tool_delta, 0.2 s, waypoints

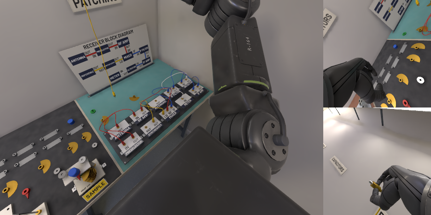R -282 40 503, -75 64 17, -62 -77 15, 1, tips 15 28 90, 16 46 91, 6 38 53, -9 36 47, -18 35 43. L -513 389 62, -16 99 -7, 45 0 -89, 12, tips 14 -22 90, 14 -57 92, 5 -36 62, -8 -34 55, -18 -33 49. Base. Head -42 53. Camera 1444, 0 80 60, 100 0 0

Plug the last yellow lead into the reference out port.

R501501501500500500499t502512494i503487491m500500500r501499500l500500500 L499500501500500500501t500500500i499499500m500500500r500500500l501500500 B500500501
